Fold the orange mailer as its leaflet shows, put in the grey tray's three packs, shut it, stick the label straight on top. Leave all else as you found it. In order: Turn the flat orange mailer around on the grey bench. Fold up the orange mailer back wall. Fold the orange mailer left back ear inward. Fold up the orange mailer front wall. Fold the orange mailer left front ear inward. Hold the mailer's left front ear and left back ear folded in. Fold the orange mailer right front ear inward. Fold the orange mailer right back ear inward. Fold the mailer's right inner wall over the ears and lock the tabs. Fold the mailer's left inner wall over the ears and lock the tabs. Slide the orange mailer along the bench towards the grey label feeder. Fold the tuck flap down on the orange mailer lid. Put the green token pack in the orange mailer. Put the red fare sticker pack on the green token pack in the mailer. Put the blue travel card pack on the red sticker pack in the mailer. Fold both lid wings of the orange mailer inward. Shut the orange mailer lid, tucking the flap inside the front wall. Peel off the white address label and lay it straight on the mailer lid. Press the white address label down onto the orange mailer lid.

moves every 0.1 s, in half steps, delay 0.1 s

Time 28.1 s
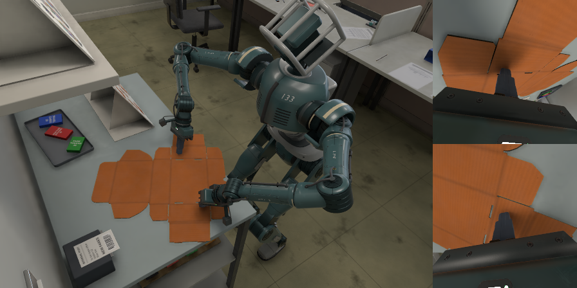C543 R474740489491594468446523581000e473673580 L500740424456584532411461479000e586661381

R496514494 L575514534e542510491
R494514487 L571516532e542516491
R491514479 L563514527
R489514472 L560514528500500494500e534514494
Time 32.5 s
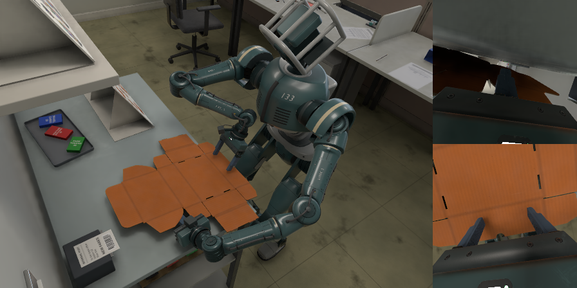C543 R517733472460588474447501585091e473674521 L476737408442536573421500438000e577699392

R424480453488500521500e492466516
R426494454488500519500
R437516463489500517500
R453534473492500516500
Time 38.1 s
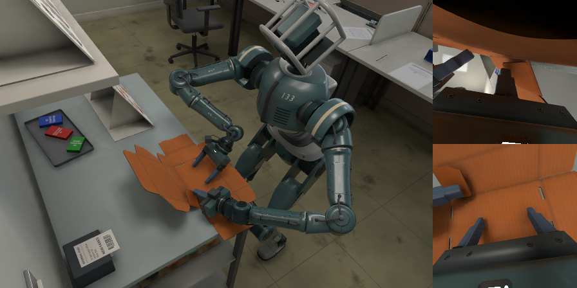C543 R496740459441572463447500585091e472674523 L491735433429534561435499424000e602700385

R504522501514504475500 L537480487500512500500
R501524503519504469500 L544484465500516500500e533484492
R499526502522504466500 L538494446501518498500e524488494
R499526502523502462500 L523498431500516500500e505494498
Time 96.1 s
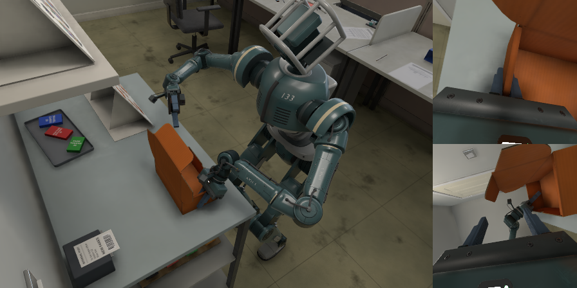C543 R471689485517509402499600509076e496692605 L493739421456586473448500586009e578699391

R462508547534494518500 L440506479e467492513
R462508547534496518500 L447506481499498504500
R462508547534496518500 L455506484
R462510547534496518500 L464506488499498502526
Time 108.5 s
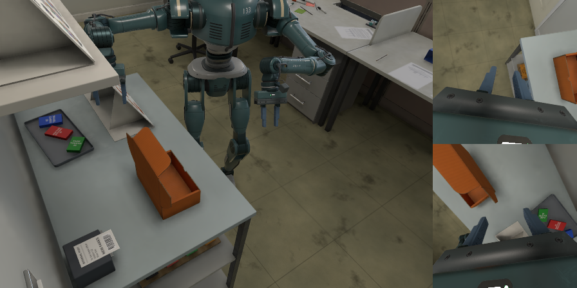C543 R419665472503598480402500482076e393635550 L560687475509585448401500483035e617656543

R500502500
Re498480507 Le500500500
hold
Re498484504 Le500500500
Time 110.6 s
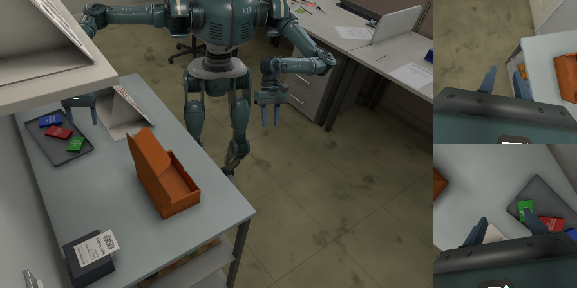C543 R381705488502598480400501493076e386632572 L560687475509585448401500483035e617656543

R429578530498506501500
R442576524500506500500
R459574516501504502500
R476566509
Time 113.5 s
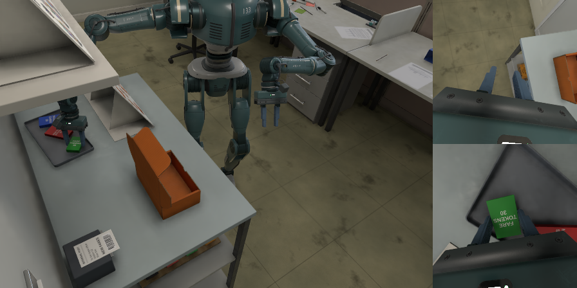C543 R365740495500598479400500502052e389639560 L560687475509585448401500483035e617656543

hold
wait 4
R502482499
R504460499
R510436497
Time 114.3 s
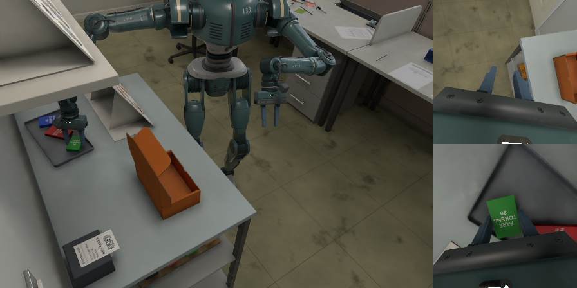C543 R365738494500598479400500502052e389639561 L560687475509585448401500483035e617656543

R522424495
R539412488
R554406484
R563404482
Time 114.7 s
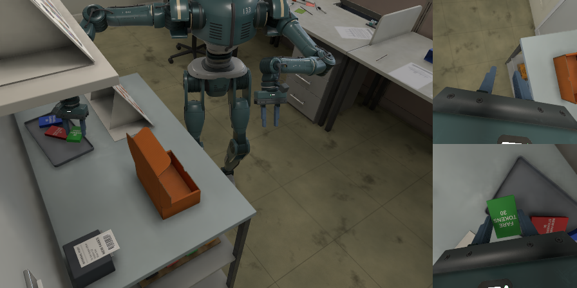C543 R371721493499598479400500502052e386634569 L560687475509585448401500483035e617656543

R567406481
R570408481
R569410480499502498500
R567410481499510498500
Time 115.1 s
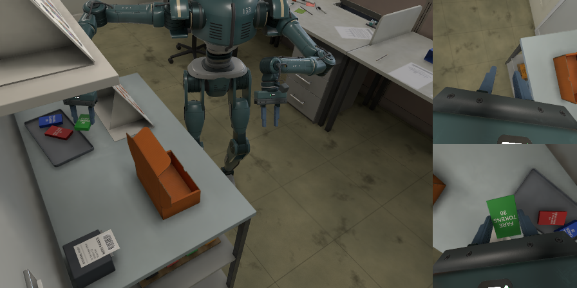C543 R385701489499598479400499502052e386631574 L560687475509585448401500483035e617656543

R567408481500516500500
R569408480500522500500
R574414480497526500500
R585432484497528500500
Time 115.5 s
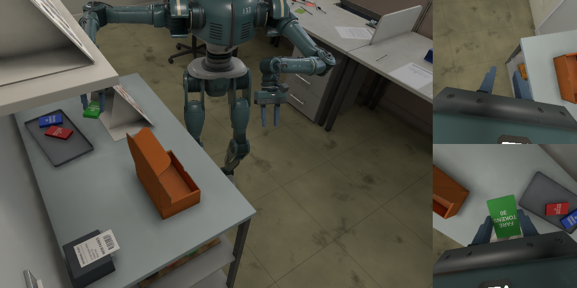C543 R399682485496598479401499515052e386631572 L560687475509585448401500483035e617656543

R598454487498528501500
R607488492500528500500
R612514498497528500500
R612530501497528500500e521506441 Le500500500
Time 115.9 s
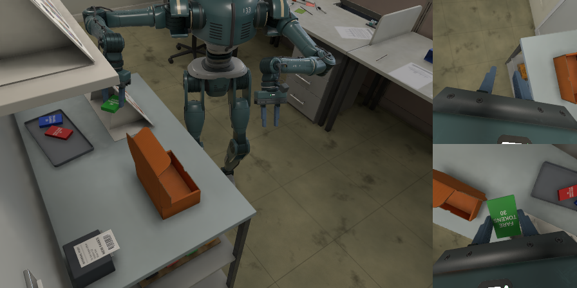C543 R420675483491597479406499534052e388632562 L560687475509585448401500483035e617656543

R613532502497528500500
R612530501497528500500
R611534502500528500500
R611534502500528500500
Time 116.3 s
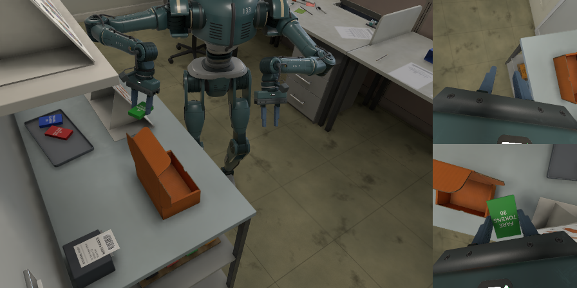C543 R443681483486597479415499552052e394634548 L560687475509585448401500483035e617656543

R611534499497528500500e565516415
R605538486497528500500e572518417
R588546466497528500500e575520425
R554552437497528500500
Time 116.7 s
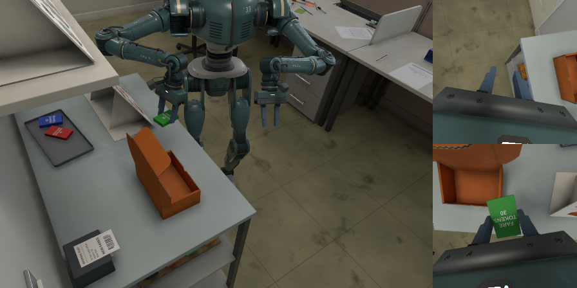C543 R465690482482597482427499568052e407638530 L560687475509585448401500483035e617655543

R520552411497528500500
R495556400497528500500
R487556396497526500500
R486556398497516500500
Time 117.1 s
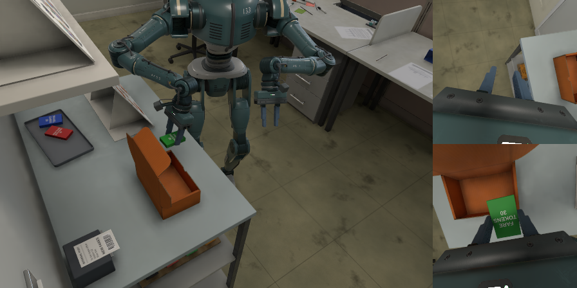C543 R470701464478596485442499582052e421644519 L560687475509585448401500483035e617656543

R484558402497506500500
R484572417
R485588437498500501500e558528483
R487596462
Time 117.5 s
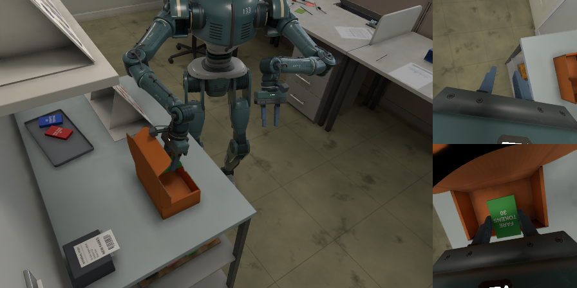C543 R467715446477596486447500585052e434649514 L560687475509585448401500483035e617656543

R489592480
R489582493
R492568496
R495552497
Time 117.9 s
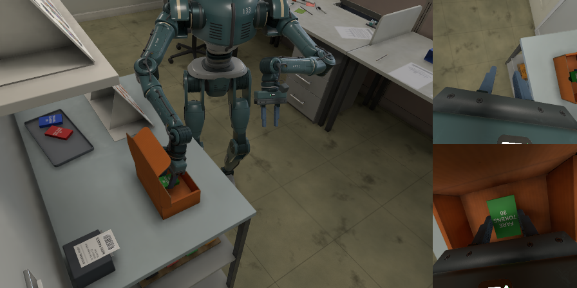C543 R466733442476596485447500585052e443657513 L560687475509585448401500483035e617656543

R496538498500500500519
R499520498
hold
hold
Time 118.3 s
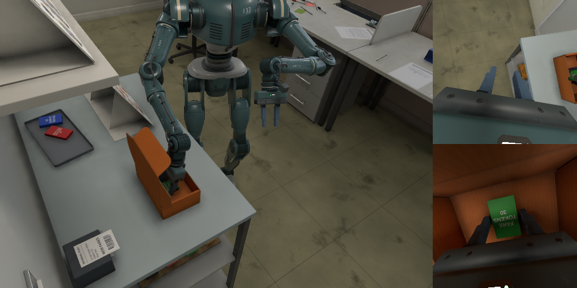C543 R465740442477596486447500585068e447661513 L560687475509585448401500483035e617656543

hold
hold
R503478503500500500511
R507452505
R509424505
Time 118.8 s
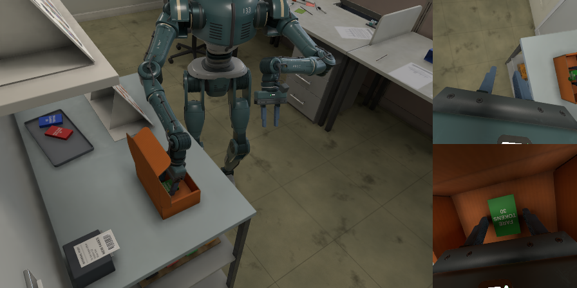C543 R466737442477596485447500585077e446660513 L560687475509585448401500483035e617656543

R510410510e462454498
R505398519
R499394530
R489394543
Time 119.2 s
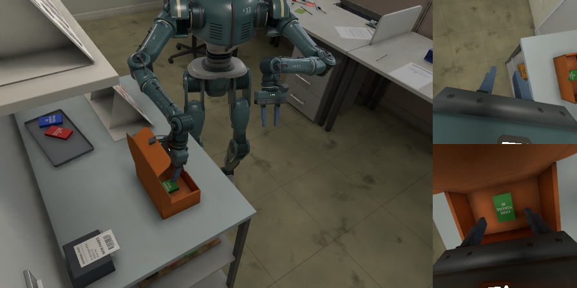C543 R467718445476596485447500585082e438652513 L560687475509585448401500483035e617656543

R481400552
R473404559e434454526
R470406561
R466408562
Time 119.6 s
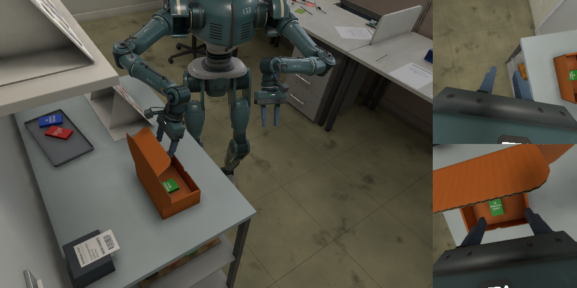C543 R462694457476596485447500585082e421641519 L560687475509585448401500483035e617656543

R463410562502500499500
R446422560
R428438557
R409462550
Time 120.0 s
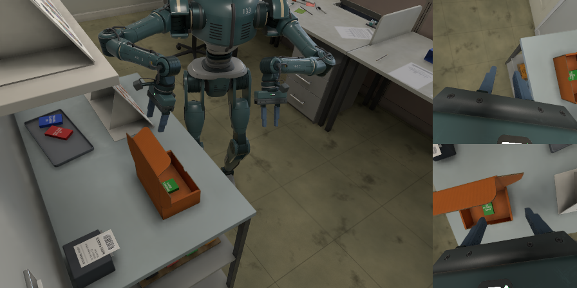C543 R453679468477596484446501584082e412636525 L560687475509585448401500483035e617656543

R395482543503502500500
R390494539502508499500
R390498539500516500500
R390498539500524500500
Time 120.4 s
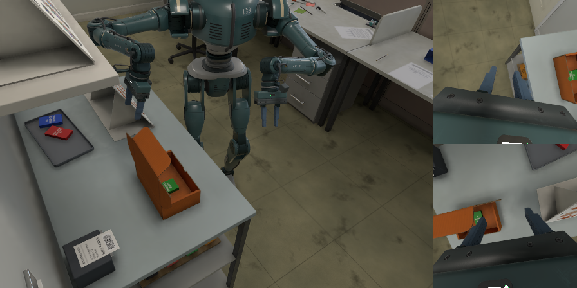C543 R432675477477596486450501586082e398634540 L560687475509585448401500483035e617656543

R391500538501526502500
R391510538501528502500
R394522538500528500500
R397538538500528500500
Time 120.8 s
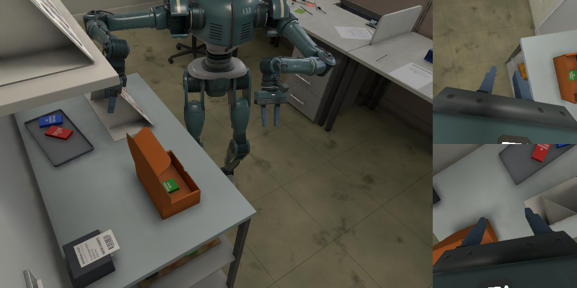C543 R409677485474596491467500594082e390634555 L560687475509585448401500483035e617656543

R404550538500528500500
R410560538500528500500
R411562537500528500500
R410564538501526502500
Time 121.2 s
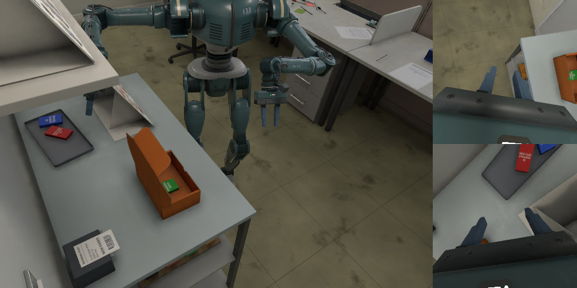C543 R389687493473596496487500599082e387632568 L560687475509585448401500483035e617656543

R411564537500526500500
R411564540500528500500
R413564539500528500500
R413564539500528500500
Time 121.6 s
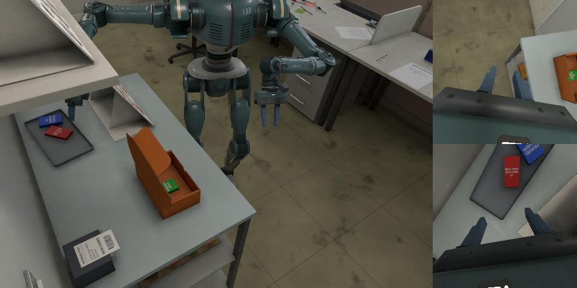C543 R370701501473596502506500600082e386631573 L560687475509585448401500483035e617656543

R411564537498526501500
R413564536498522501500
R416564536500516500500
R429566530500508500500
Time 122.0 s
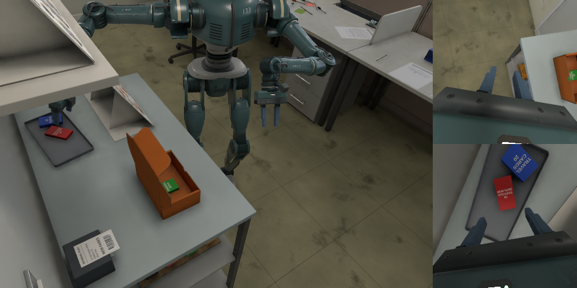C543 R352715508474596506524500597082e386632572 L560687475509585448401500483035e617656543

R448568522
R472564513
R490554503
R500532500
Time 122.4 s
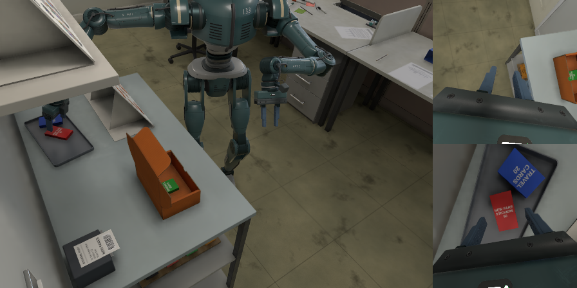C543 R342728513474596507526500597082e387636567 L560687475509585448401500483035e617656543

R502512499
hold
hold
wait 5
R498518494500500500496
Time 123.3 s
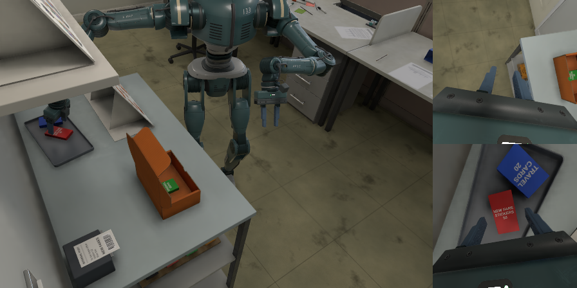C543 R343731512474596507526500597082e388637564 L560687475509585448401500483035e617656543

R496536493501498502500
R498544494
R497536497
R498522501
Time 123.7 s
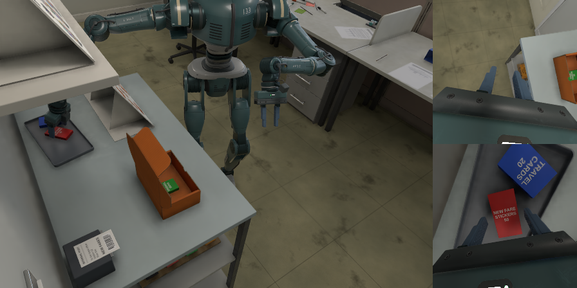C543 R342738511473596507525500597078e389642559 L560687475509585448401500483035e617656543

hold
R500500500
R502498499499500498495
hold
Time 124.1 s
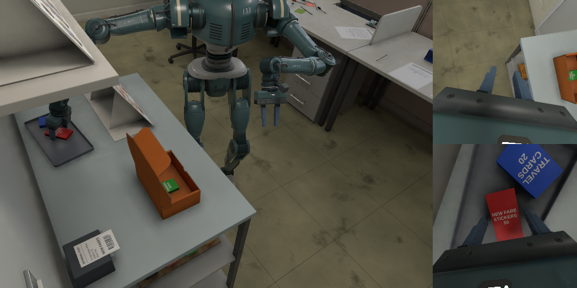C543 R342740512473596507525500597078e390642559 L560687475509585448401500483035e617656543

R500500500500500500500
R500502500500500500495
hold
R500500500500500500495
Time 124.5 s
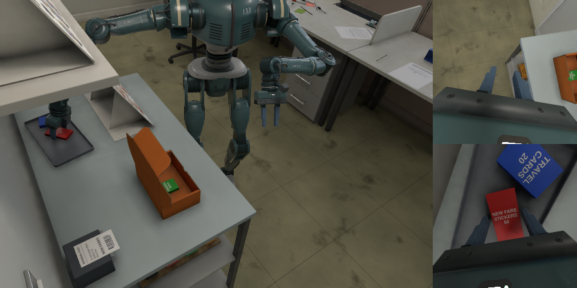C543 R342740511474596507525500597068e390642559 L560687475509585448401500483035e617656543

hold
R500500500500500500495
hold
R500500500500500500495
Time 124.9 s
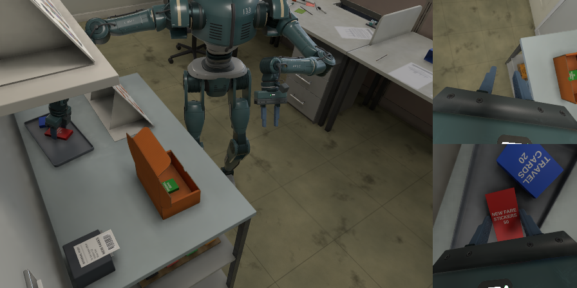C543 R342740511474596507525500597058e390642559 L560687475509585448401500483035e617656543

hold
hold
hold
R500500500500500500495
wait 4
R502482499
R505460496
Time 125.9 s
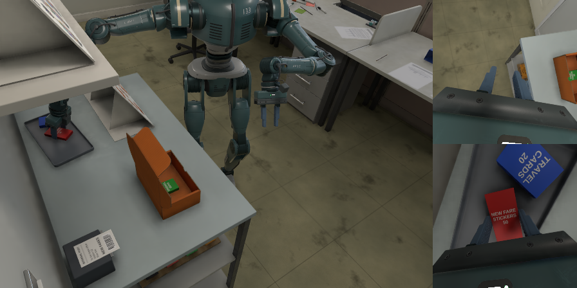C543 R342740511474596507525500597055e390642559 L560687475509585448401500483035e617656543

R512438490
R529428481
R547426466500496500500
R564428452501492502500
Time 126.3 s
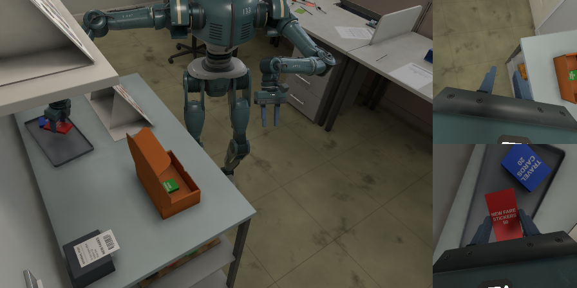C543 R346727509473596507525500597055e388637564 L560687475509585448401500483035e617656543

R575430446501482502500
R578434443500472503500
R578436443500468503500
R579436442500468503500
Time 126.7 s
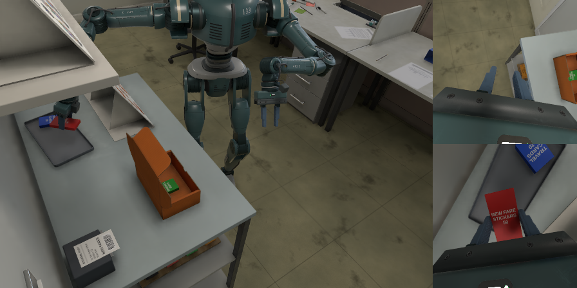C543 R361712497471596502510501600055e387634567 L560687475509585448401500483035e617656543

R582436442500466503500
R586440447500466503500
R595452458500468503500
R605466473500468503500
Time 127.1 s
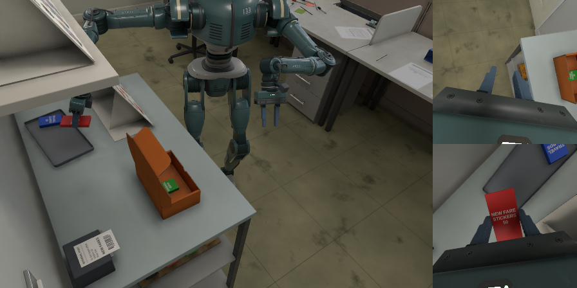C543 R379699486469595495486501599055e388634564 L560687475509585448401500483035e617656543

R610482489500468503500
R617492500500466500500
R618496504500466500500
R616496505501468502500
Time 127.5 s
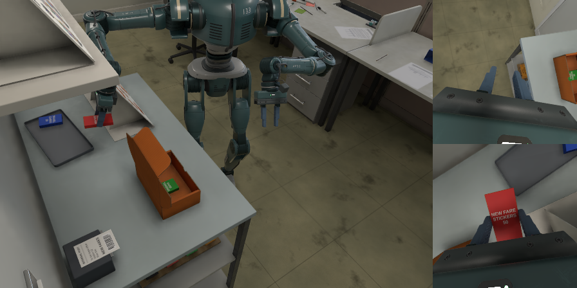C543 R402695484470594487463501593055e389635561 L560687475509585448401500483035e617656543

R616498505500474503500e514506460
R617498507500482503500e519506451
R618496504500490500500
R616498503
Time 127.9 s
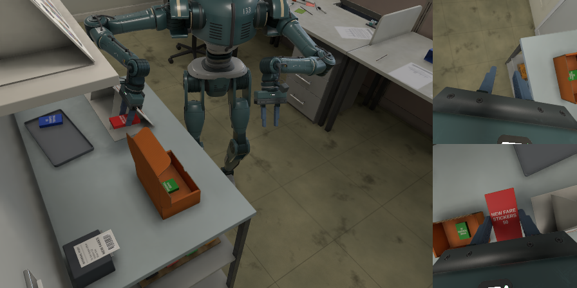C543 R427695486470594482447500585055e391637553 L560687475509585448401500483035e617656543

R615502491
R609510475
R586522444
R565532418e571520426
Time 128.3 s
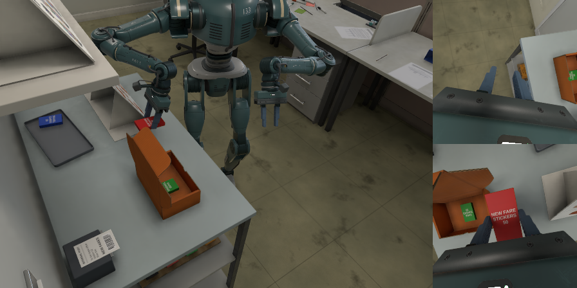C543 R450696482471594482447500585055e401641537 L560687475509585448401500483035e617656543

R546540402e569514436
R538540396497498500500
R536540395
R534542397
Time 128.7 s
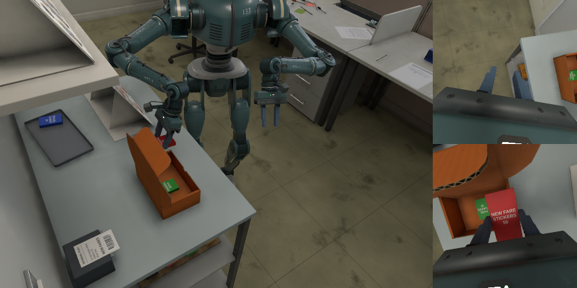C543 R461705460471594482447500585055e421646520 L560687475509585448401500483035e617656543

R529556403
R522570417
R510582443
R499586467e548532492
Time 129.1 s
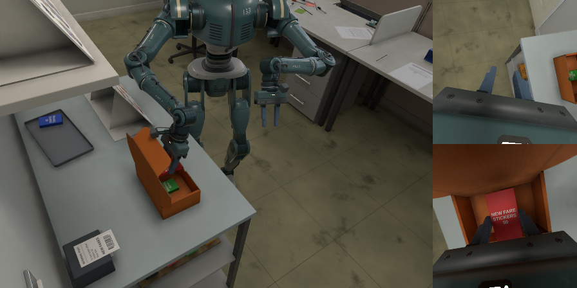C543 R466716445471594482447500585055e434651514 L560687475509585448401500483035e617656543

R491582486
R489570493
R492554496
R495538497500500500519
